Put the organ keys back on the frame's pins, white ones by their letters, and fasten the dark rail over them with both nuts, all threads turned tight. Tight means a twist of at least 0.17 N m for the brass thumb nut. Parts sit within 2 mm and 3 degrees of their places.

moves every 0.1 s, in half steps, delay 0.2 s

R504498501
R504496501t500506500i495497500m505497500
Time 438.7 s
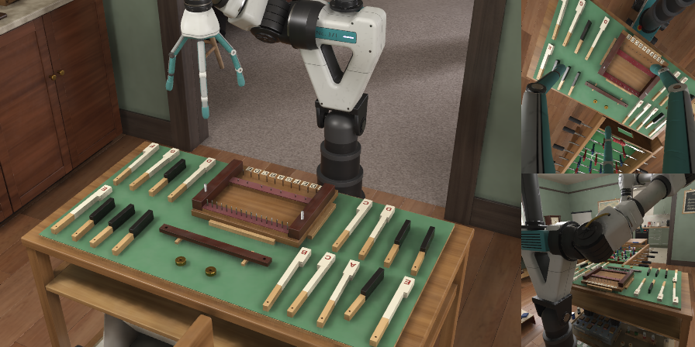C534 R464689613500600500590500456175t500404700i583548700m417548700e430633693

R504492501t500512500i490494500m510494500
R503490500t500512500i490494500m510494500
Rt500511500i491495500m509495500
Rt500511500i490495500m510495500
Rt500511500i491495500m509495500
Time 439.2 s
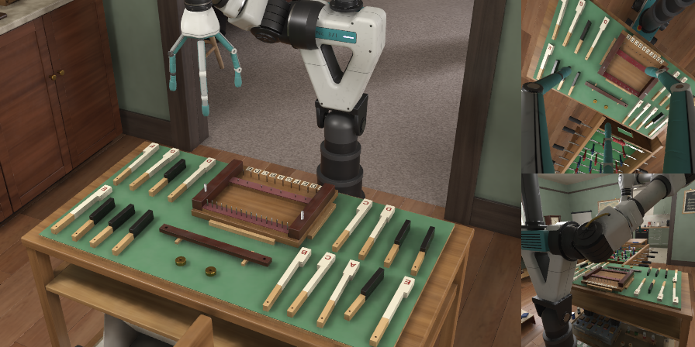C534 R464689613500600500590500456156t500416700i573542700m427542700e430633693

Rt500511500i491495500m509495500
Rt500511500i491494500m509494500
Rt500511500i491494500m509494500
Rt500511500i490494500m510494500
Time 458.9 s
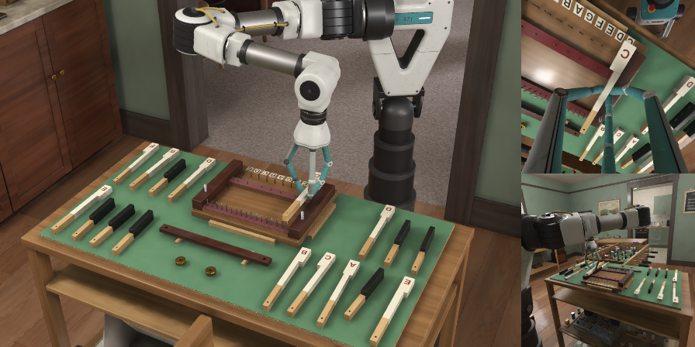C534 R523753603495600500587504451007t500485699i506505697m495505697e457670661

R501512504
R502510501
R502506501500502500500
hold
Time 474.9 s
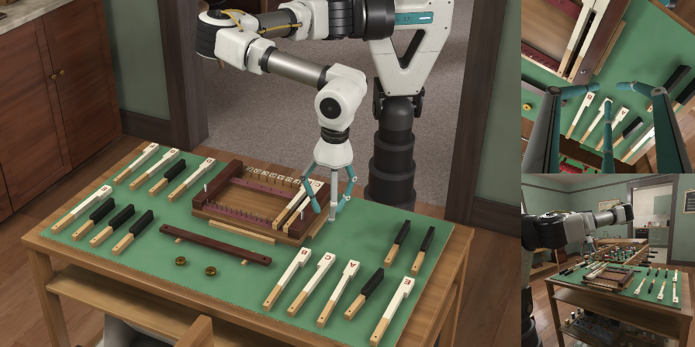C534 R534748573496600504588505453037t500475699i521512699m478513699e473664639

R573496371
R573496371
R572498373
R572498371496502499500e639522426
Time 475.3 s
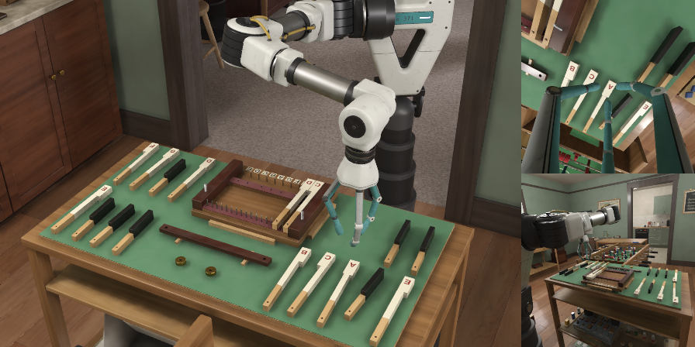C534 R545748553497600503588505453037t500475699i521512699m478513699e489663624

R572502373e651528433
R569510378e667536438
R559530400e655546453
R546550425e634554467
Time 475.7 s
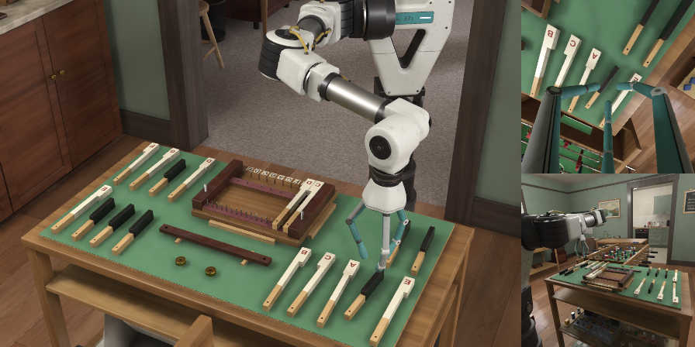C534 R556748532497600503588504452037t500475699i521512699m478513699e510666612

R526560456
R513558479
R504542493
R502526499498500499500
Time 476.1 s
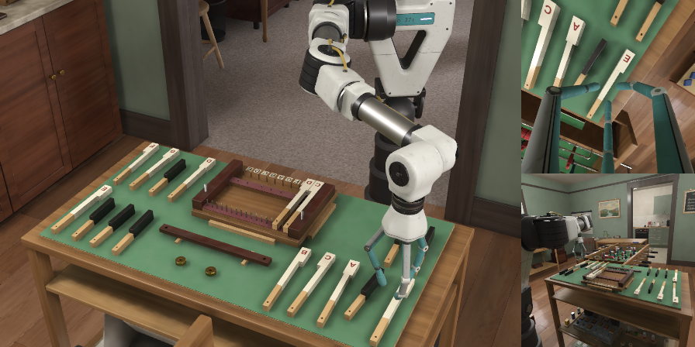C534 R563756520497600503588504452037t500475699i521512699m478513699e532673606

hold
R501504504
R501500504
hold
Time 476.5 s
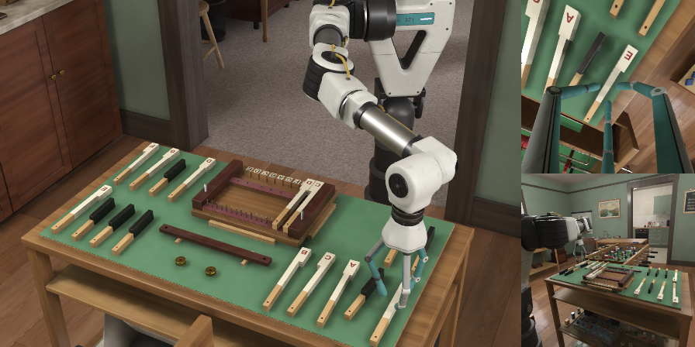C534 R563761519498600502588503452037t500475699i521512699m478513699e534676605

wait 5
R502496506
hold
hold
R501496504
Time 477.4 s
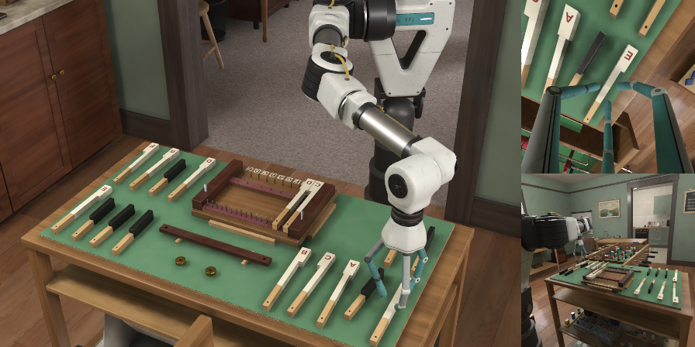C534 R563761520498600502588503452037t500475699i521512699m478513699e534677605

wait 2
R503516503
R503532503t500502500i499500500m501499500
R503542503t500504499i495497499m505497499
R503536503t500502500i499499500m501499500
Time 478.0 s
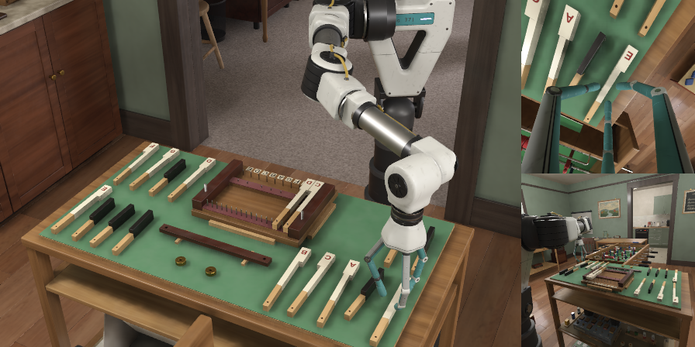C534 R563761519498600502588503452037t500475699i521512699m478513699e533677605

R502524506t500504500i497498500m504498500
R502512506i497499501
R501504504t500504500m504498500
Rt500503499i496498499m504498499
